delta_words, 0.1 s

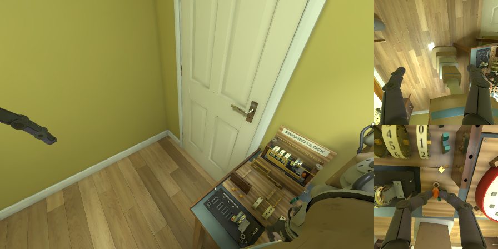R 320 676 136, 0 100 0, 61 0 -79, 10, tips 0 -13 145, 0 13 146. L -333 209 170, 0 100 0, 87 0 50, 126, tips 0 75 146, 0 -74 147. Base. Head -30 40. Camera 739, 0 65 76, 100 0 0

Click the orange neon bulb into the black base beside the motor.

R left 15 up 47 away 4 ccw 3 close 10t500511495i500483493 L near 1 B500500500 E501500
